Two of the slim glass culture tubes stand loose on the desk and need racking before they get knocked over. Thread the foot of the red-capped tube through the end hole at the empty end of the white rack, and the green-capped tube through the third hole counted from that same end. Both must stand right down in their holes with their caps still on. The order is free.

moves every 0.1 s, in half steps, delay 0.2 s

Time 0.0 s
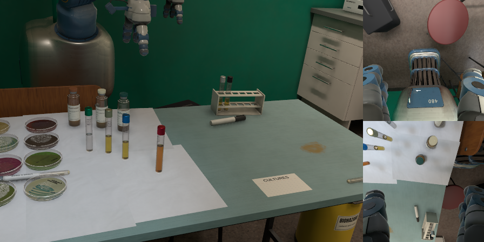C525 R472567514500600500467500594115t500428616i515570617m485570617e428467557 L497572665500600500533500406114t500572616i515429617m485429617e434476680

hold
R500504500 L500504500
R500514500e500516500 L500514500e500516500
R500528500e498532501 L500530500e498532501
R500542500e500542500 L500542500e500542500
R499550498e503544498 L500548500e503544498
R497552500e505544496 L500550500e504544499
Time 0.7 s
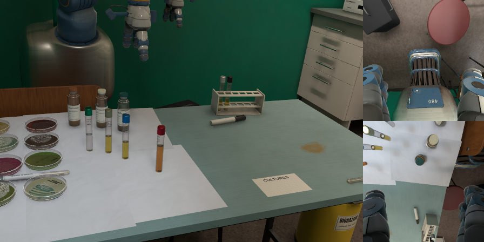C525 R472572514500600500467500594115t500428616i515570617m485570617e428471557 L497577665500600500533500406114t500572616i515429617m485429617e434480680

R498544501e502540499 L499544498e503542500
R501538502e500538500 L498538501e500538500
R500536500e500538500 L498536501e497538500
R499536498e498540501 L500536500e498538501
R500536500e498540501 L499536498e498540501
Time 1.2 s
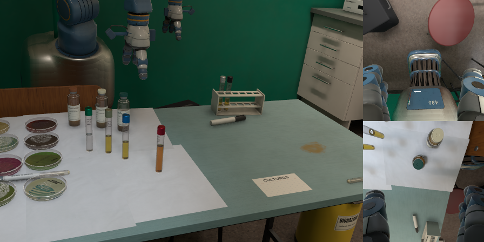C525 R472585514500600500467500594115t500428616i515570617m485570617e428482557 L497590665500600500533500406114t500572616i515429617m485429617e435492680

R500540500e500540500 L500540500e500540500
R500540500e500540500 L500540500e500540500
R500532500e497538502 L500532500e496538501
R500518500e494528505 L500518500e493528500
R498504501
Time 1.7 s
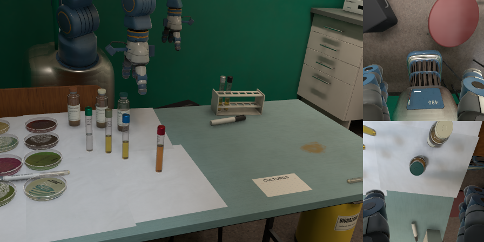C525 R472596514500600500467500594115t500428616i515570617m485570617e428494557 L497601665500600500533500406114t500572616i515429617m485429617e435503680

hold
hold
hold
hold
R497498492496518498500t500504500i500495500m500495500
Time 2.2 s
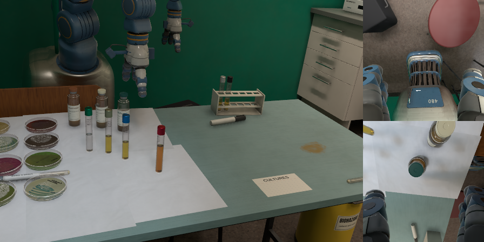C525 R472597514500600500467500594115t500428616i515570617m485570617e427497558 L497602665500600500533500406114t500572616i515429617m485429617e434506680

R496494485491538494500t500510500i500489500m500489500
R493492478486558488500t500511500i500489500m500489500
R491490472484574482500t500510499i500490499m500490499
R490488467483582478500t500510499i500490499m500490499
R490488467483586475500t500511500i500489500m500489500
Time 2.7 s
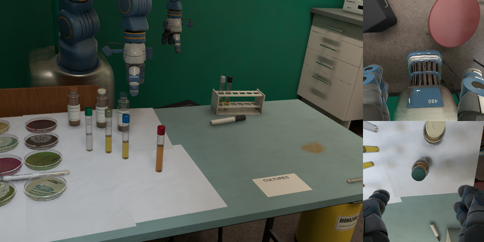C525 R471596510505599491501509600099t500438616i515560618m485560618e425496559 L497602665500600500533500406114t500572616i515429617m485429617e434506680

R490486467487586470500t500512500i500488500m500488500
R489486466489584466500t500512500i500488500m500488500
R487490467492584463500t500511500i500488500m500488500
R486490468492582460500t500512500i500488500m500488500e500494520
R484490469493580455500t500512500i500488500m500488500
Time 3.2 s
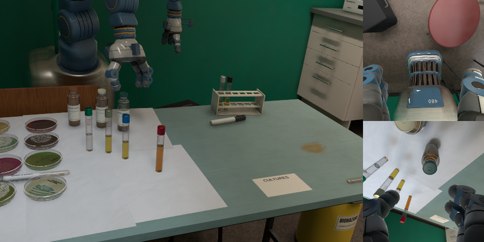C525 R469592501517594470575508566068t500454616i515544618m485544618e420494563 L497602665500600500533500406114t500572616i515429617m485429617e434506680

R483490468495578451500t500512500i500488500m500488500
R483490468498576448500i500493500m500493500
R481492469500574444500t500507497i500494498m500494498
R480492470501570442500t500503500i500497500m500497500
R475492471502566440500t500503499i500498499m500498499
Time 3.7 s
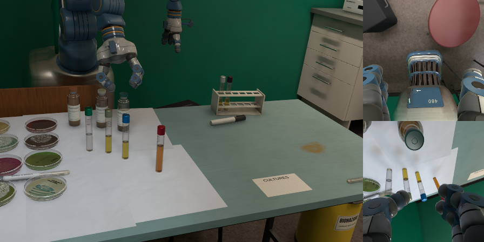C525 R464590492527582450595468497039t500469616i515530618m485530618e421493568 L497602665500600500533500406114t500572616i515429617m485429617e434506680

R476496475505552444500t500510496i500491497m500491497
R479498479506540445500t500501500i500498500m500498500e471504479
R479498479509536446500t500503500i500498500m500498500
R474498479511534441500t500509497i500493498m500493498
R471502479516532435500t500498501i500501501m500501501
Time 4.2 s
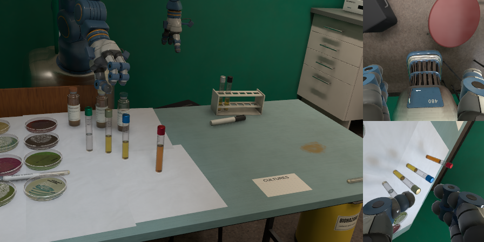C525 R458588485539567437551427454027t500475614i515525616m485525616e416493565 L497602665500600500533500406114t500572616i515429617m485429617e434506680

R467502480521530429500t500504499i500495499m500495499
R464504482527528424500t500494503i500503502m500503502
R462506486532526420500t500496502
R460506488536522419500e587550429
R460506490541516418500
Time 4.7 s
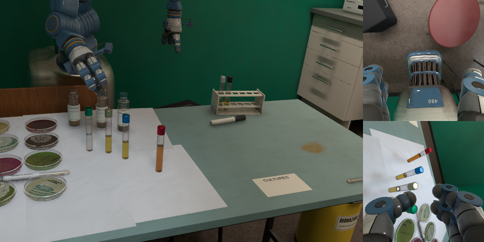C525 R450589480559548435484428432024t500477615i515523617m485523617e419496557 L497602665500600500533500406114t500572616i515429617m485429617e434506680

R461510495543512424500
R468510497539508435500
R475506497531504449500
R480504497523500465500
R487502500516500478500
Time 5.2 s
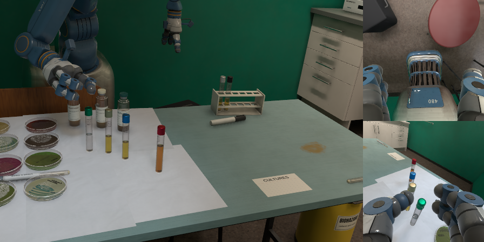C525 R441591478575528440444479420028t500474616i515525617m485525617e435512537 L497602665500600500533500406114t500572616i515429617m485429617e434506680

hold
hold
hold
R505516496500502500500
R510534493500504500500
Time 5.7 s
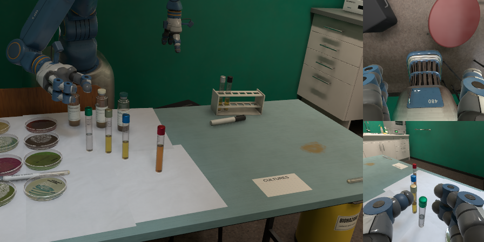C525 R438592478580521443442500419029t500474616i515525618m485525618e434518531 L497602665500600500533500406114t500572616i515429617m485429617e434506680

R516546488500506500500
R519550485500506500500
R519546485
R516536488
R513524490
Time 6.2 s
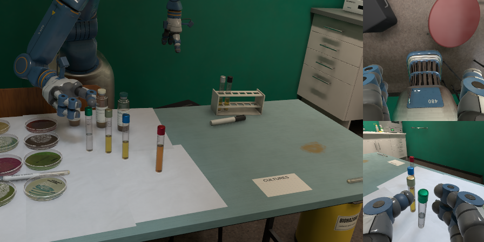C525 R442603475577521440439501421029t500474616i515525618m485525618e438525526 L497602665500600500533500406114t500572616i515429617m485429617e434506680

R508516494
R505508496
hold
hold
hold
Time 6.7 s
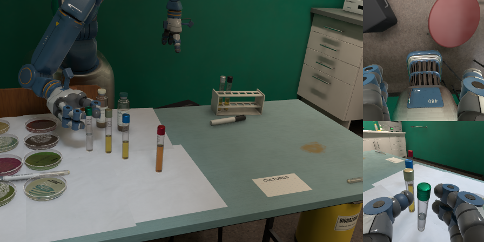C525 R445608473577521440439500421029t500474616i515525618m485525618e440531523 L497602665500600500533500406114t500572616i515429617m485429617e434506680

Rt500505500i500495500m500495500
hold
Rt500505500i500494500m500494500
Rt500505500i500494500m500494500
Rt500505500i500494500m500494500
Rt500505500i500494500m500494500
Rt500501499i500498499m500495500
Rt500507496i500493496m500494496
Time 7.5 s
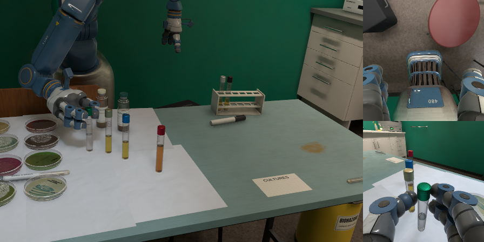C525 R445608473577521440439500421017t500480616i515519618m485519618e440531523 L497602665500600500533500406114t500572616i515429617m485429617e434506680

Rt500514491i500488492m500489492
Rt500518487i500485490m500485489
R500490500t500518488i500486491m500486491
R500470500t500517489
R498442501
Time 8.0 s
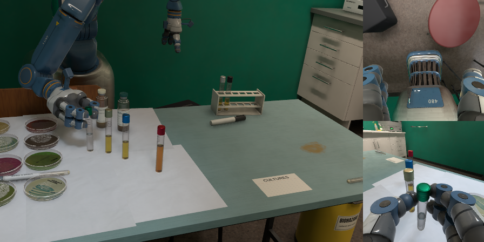C525 R445608473577521440439500421011t500482615i515516617m485515617e440531523 L497602665500600500533500406114t500572616i515429617m485429617e434506680

R498416501e484426552
R506398501500504500500
R518386504500506500500
R537386512499508498500
R562400518497512500500
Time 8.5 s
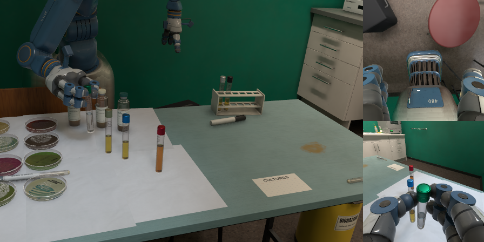C525 R445590473577521439438500422011t500482615i515515616m484515617e436514535 L497602665500600500533500406114t500572616i515429617m485429617e434506680

R584424524500518500500
R601452531500520500500
R606476533500520500500
R603492532501522502500
R600498532501522502500
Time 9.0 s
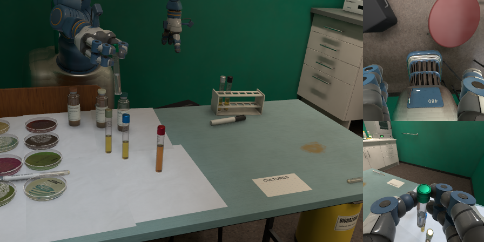C525 R461567478569520430429500430011t500482615i515515616m484515617e414494562 L497602665500600500533500406114t500572616i515429617m485429617e434506680

R599500530500522500500
R604500531499524498500
R613500532500526500500
R616500540500528500500
R613502549500528500500
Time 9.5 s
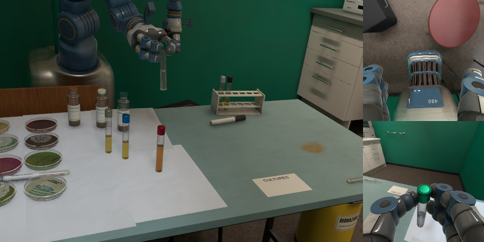C525 R493565488552520417415500447010t500482615i515515616m484515617e423495560 L497602665500600500533500406114t500572616i515429617m485429617e434506680

R606502560502528499500
R601500569502526499500
R594500580500526500500
R585500591500526500500i499487493m502486491e597552521
R577500600500526500500
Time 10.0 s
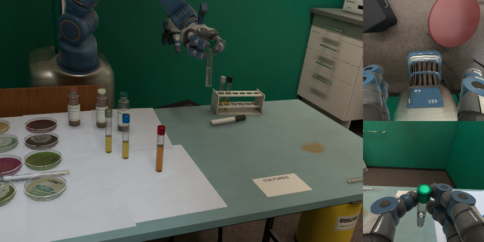C525 R524565504529521407405500470010t500482615i515515616m484515617e449504559 L497602665500600500533500406114t500572616i515429617m485429617e434506680

R567500605500526500500
R563500608499526498500
R563500608499524498500
R561506607498518501500
R559520603498514501500
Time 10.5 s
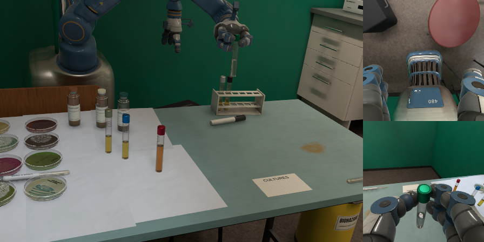C525 R545566532505521402400500495010t500482615i515515617m484515617e475520570 L497602665500600500533500406114t500572616i515429617m485429617e434506680

R551536590499512498500
R541554570499508498500
R528564547
R515562523
R506552508499500498500
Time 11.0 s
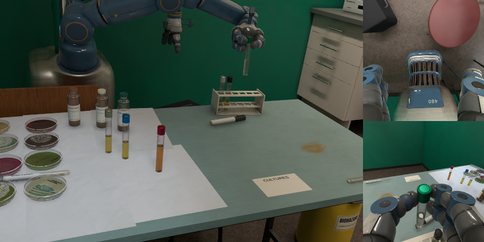C525 R560574559491521403400499509010t500482615i515515617m484515617e492545591 L497602665500600500533500406114t500572616i515429617m485429617e434506680

R501540502
R500524500
hold
hold
hold
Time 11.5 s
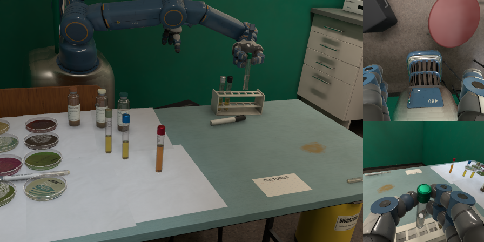C525 R562587562491520403400500510010t500482615i515515617m484515617e495556595 L497602665500600500533500406114t500572616i515429617m485429617e434506680

hold
hold
hold
hold
R496500498503500500500i500487492m502487492
R492502496510500503500
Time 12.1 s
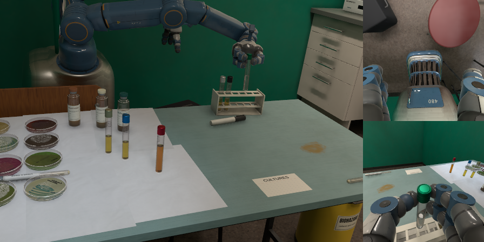C525 R562587562491521403400500509010t500482615i515515617m484515617e495556595 L497602665500600500533500406114t500572616i515429617m485429617e434506680

R492504496514500502500
R495506496511500501500
R496508498507500502500
R497510500
R499510498
